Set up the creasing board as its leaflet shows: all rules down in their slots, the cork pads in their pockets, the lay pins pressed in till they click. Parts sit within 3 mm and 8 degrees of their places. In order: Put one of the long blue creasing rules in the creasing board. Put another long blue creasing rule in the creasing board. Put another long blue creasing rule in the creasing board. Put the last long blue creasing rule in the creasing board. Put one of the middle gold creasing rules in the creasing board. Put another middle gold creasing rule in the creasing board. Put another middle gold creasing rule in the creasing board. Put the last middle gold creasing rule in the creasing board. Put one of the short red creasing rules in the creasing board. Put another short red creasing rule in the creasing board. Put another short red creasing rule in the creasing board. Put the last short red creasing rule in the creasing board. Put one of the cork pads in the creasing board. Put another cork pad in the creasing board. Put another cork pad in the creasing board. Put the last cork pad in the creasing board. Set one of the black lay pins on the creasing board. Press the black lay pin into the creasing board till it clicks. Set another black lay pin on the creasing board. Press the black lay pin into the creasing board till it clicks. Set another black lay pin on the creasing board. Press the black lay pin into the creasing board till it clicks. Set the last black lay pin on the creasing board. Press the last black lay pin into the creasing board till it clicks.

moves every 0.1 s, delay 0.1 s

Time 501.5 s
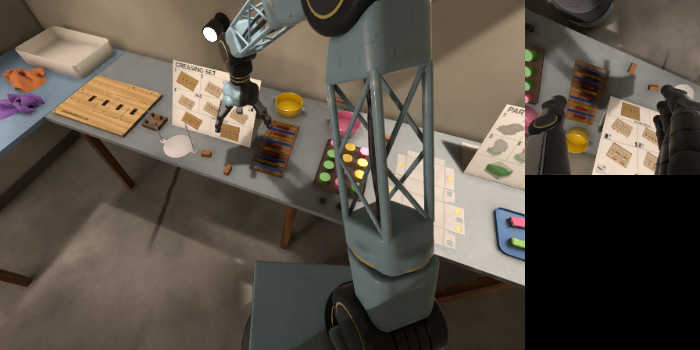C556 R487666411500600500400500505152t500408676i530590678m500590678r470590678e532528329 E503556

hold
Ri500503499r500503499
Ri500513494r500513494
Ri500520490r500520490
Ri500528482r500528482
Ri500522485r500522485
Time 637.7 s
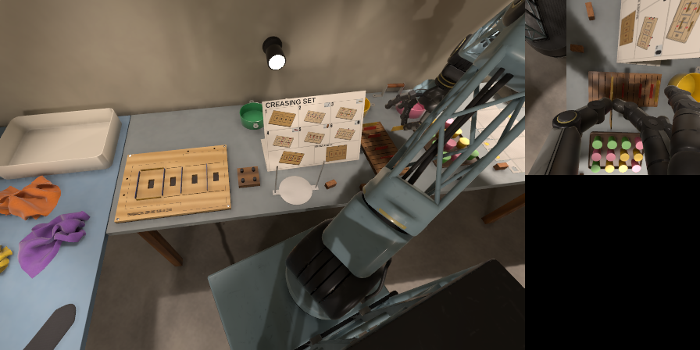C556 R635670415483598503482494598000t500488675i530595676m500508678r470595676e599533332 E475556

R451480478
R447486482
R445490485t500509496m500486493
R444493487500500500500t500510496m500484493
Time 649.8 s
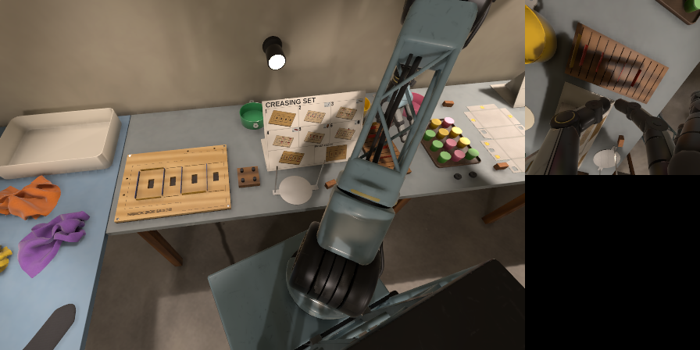C556 R627689439503600495550494414006t500484676i530624657m500513678r470624657e578548365 E475556

R508531549501515500500
R507533546501514500500
R507535539502513500500
R505534530502511500500
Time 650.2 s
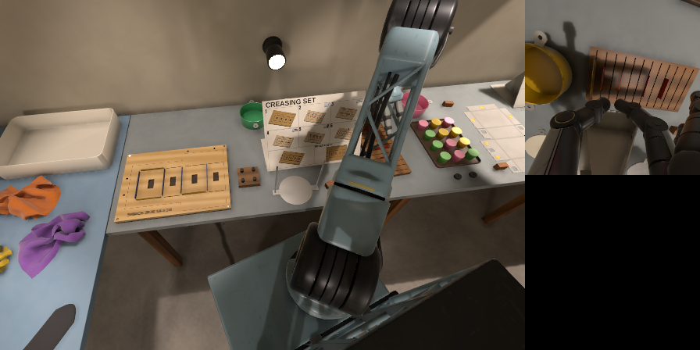C556 R630702459502600493530493405006t500484676i530624657m500513678r470624657e580569379 E475556

R503529519502506500500
R501521511
R501512504
R501506501501500499500
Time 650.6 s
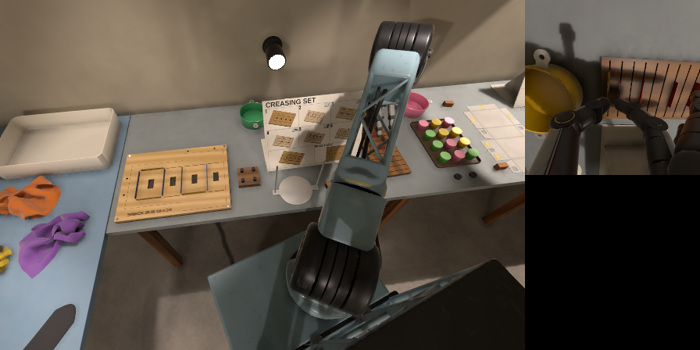C556 R632714468501600494520494402006t500484676i530624657m500513678r470624657e581585386 E475556

R501503499
R500502499500500500500
hold
hold
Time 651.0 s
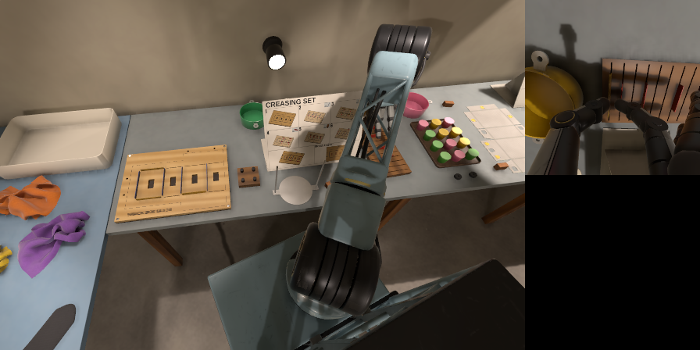C556 R632716468501600495520495402006t500484676i530624657m500513678r470624657e581586386 E475556

R500499500
hold
hold
R501507500e504505500
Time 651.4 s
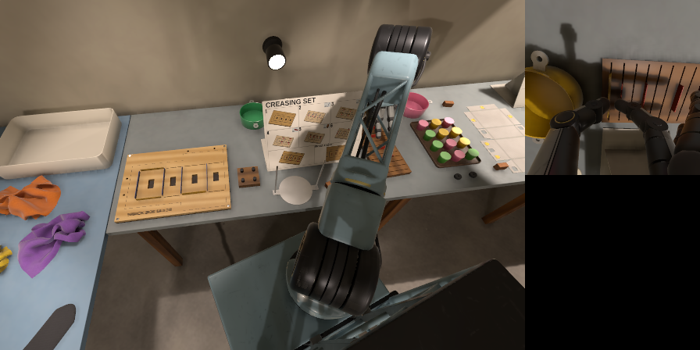C556 R632716468501600495520495402006t500484676i530624657m500513678r470624657e581586386 E475556

R501514500e505511503
R501517500500501500500e504512503
R500514502
hold
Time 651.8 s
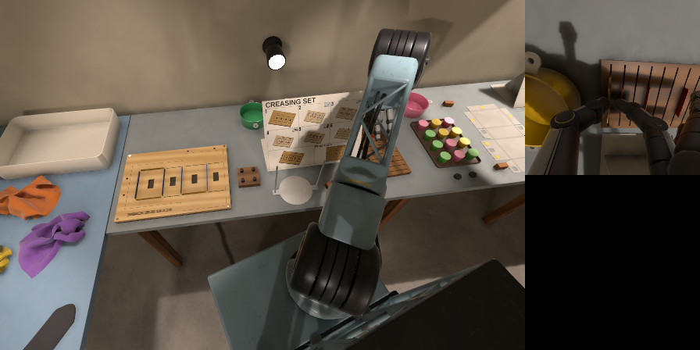C556 R632720468501600495519495402005t500484676i530624657m500513678r470624657e582589387 E475556

R499503500
R500501499
Rt500504500m500499501
Rt500506500m500498501
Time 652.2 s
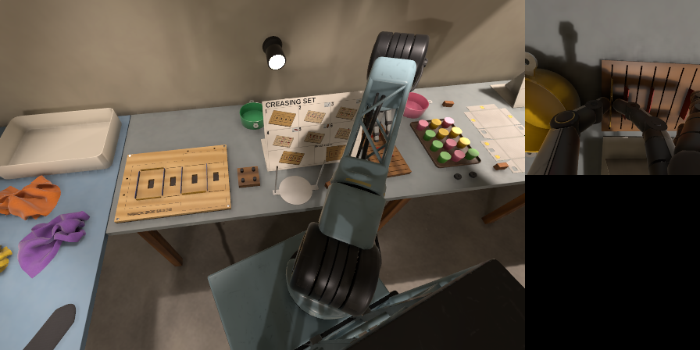C556 R632722469501600495519495402003t500484676i530624657m500511677r470624657e583591387 E475556

Rm500498501
Rt500501499m500501500
Rt500504497i500498502m500494497r500499501
Rt500508495i500493506m500488494r500495504
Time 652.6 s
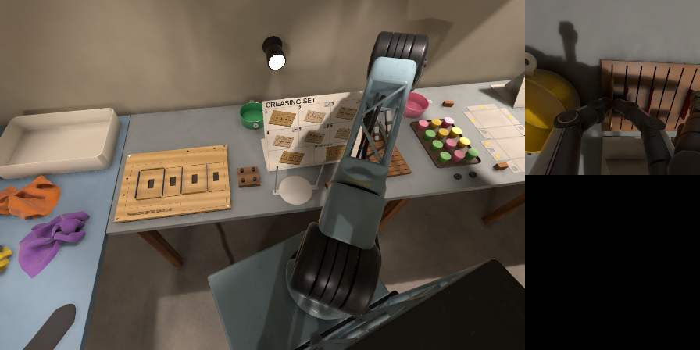C556 R632722468501600495519495402000t500487676i530624657m500510678r470624657e583591387 E475556

Rt500512495m500484493r500492507
Ri500492506m500485493r500492506
R500496500i500492506r500492506
R500491500t500510496i500492506r500492506
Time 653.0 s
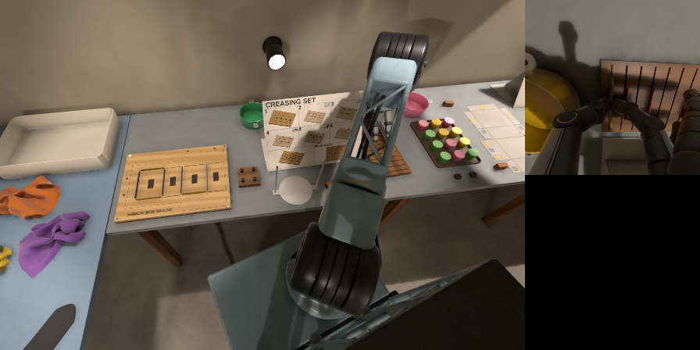C556 R632722468501600495519495402000t500488675i530617663m500508677r470616664e583591387 E475556

R499484500i500492505r500492505
R499479500i500492505r500492505
R499482500i500492505r500492505
R500490500i500492505r500492505
